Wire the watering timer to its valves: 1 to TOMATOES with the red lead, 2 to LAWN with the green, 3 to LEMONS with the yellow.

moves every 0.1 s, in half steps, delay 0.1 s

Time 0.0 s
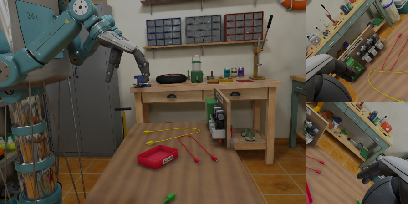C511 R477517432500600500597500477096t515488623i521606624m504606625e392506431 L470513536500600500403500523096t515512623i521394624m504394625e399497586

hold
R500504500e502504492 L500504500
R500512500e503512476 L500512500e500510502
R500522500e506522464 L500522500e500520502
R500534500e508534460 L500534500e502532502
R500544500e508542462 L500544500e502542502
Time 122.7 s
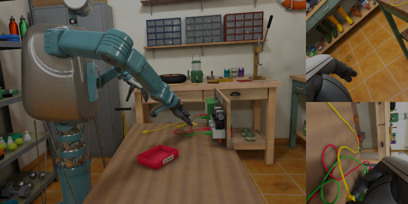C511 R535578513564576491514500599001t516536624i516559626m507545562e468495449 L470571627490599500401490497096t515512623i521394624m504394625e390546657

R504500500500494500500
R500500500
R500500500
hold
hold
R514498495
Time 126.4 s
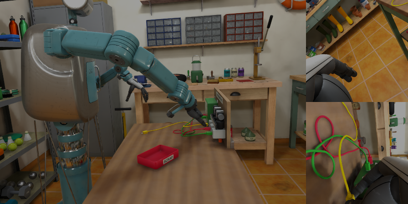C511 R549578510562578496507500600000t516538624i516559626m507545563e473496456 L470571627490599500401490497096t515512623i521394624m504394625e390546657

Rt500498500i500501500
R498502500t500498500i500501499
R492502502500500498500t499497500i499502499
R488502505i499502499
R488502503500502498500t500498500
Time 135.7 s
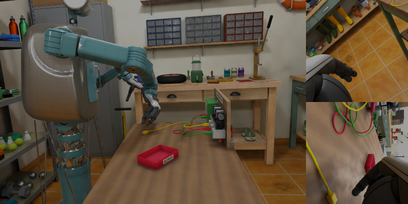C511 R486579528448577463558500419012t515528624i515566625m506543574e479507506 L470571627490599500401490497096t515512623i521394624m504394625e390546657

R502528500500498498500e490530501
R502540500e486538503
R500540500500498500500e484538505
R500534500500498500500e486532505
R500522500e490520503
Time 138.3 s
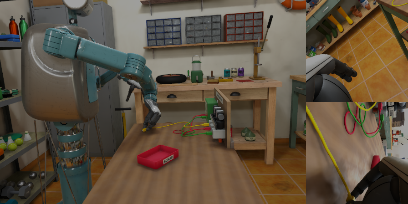C511 R486584528449577462560500420000t515536624i516558626m506544568e477512506 L470571627490599500401490497096t515512623i521394624m504394625e390546657

R500454500m500500497e514458495
R500466500e508468498
R500480500e504482500
Rm500501498
hold
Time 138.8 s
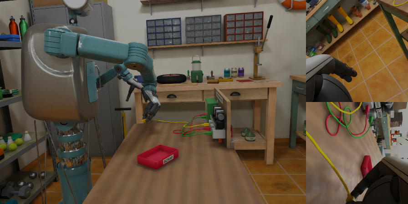C511 R486574528449577462560500420000t515536624i516559626m507544564e480502505 L470570627490599500401490497096t515512623i521394624m504394625e390546657

hold
R504494500500492500500
R508486502500484500500
R512478503500478500500
R516474505500472500500
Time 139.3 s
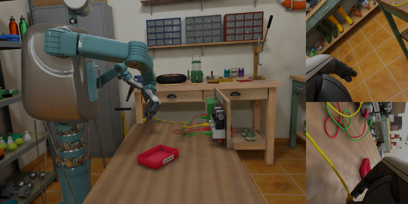C511 R487573528451577459564500423001t515536624i516559626m507545563e481501505 L470571627490599500401490497096t515512623i521394624m504394625e390546657

R520472507500466500500
R522472507500462500500e504478496
R524474507500460500500
R526476507500460500500
R526478509500462500500
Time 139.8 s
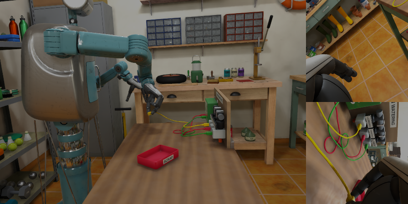C511 R493566529466577446584500446001t515536624i516559626m507545563e482495504 L470571627490599500401490497096t515512623i521394624m504394625e390545657

R526480507500462500500
R526484507500462500500
R528488507500462500500
R528488507500462500500
R528490505500462500500
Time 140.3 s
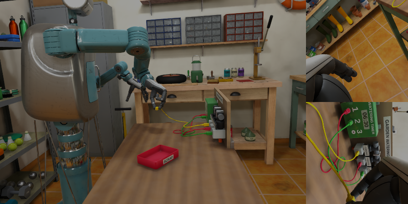C511 R501561531487577437598500478001t515536624i516559626m507545563e483488503 L470571627490599500401490497096t515512623i521394624m504394625e390545657

R530492506500460500500
R530496506500460500500
R530498504500462500500
R530500504500462500500e502498466
R530502504500462500500e503516452
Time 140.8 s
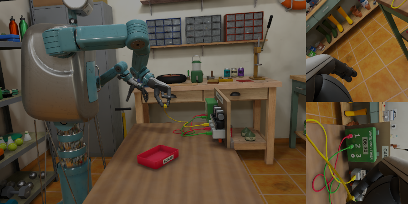C511 R509559532509577436599500514001t515536624i516559626m507545563e483482498 L470571627490599500401490497096t515512623i521394624m504394625e390545657

R528506505500462502500e501528446
R530508504500462500500e499530444
R530508502500462500500e495518448
R528512503502460500500t501508498i502490497
R530512502502460500500i502491497
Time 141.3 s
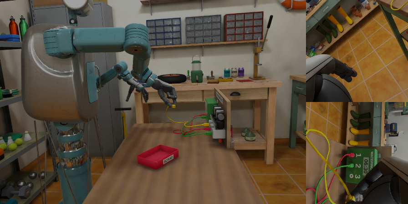C511 R518561533530576443589500546001t515536624i516559626m507545563e483487485 L470571627490599500401490497096t515512623i521394624m504394625e390546657

R530516502500462500500
R530516500500462500500i501492497
R528518501500462500500
R526520499502460500500t501509497i501491497
R526524501502460500500i501492497e490514460
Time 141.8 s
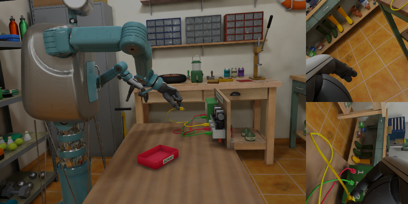C511 R527565534548576456567500574001t515536624i516558626m507545563e481487476 L470571627490599500401490497096t515512623i521394624m504394625e390545657

R526526497500462500500i501491497e490520462
R526526497500462500500t501508498i501492498
R524528497500462500500
R522530499502460500500
R522532497502462500500
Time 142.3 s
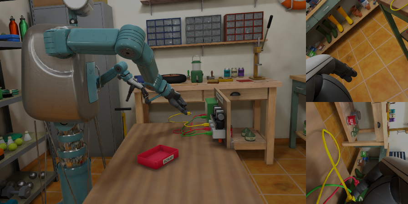C511 R534571534560576475537500593001t515536624i516559626m507545562e479491467 L470571627490599500401490497096t515512623i521394624m504394625e390546657

R518530497500466500500
R514524497500472500500
R510516497500482500500
R506510498500490500500
hold
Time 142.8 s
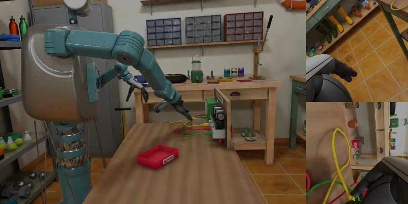C511 R538578534564576493511500599001t515536624i516559626m507545562e477495465 L470571627490599500401490497096t515512623i521394624m504394625e390546657

R500502500
R500500500
hold
hold
R514498497500500502500
R530496496500502502500
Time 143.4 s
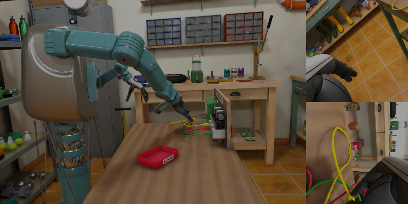C511 R539579534564576494509500600001t515536624i516559626m507545562e477496465 L470571627490599500401490497096t515512623i521394624m504394625e390546657

R540496494502504502500
R542498494502506502500
R532498496
R522500499
R510500499
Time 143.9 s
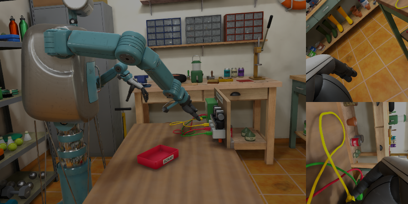C511 R548578533563577493512499599001t515536624i516559626m507545562e479495469 L470571627490599500401490497096t515512623i521394624m504394625e390546657

R504500500500502500500
hold
R500500500
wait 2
R502500498498500500500
R504500498
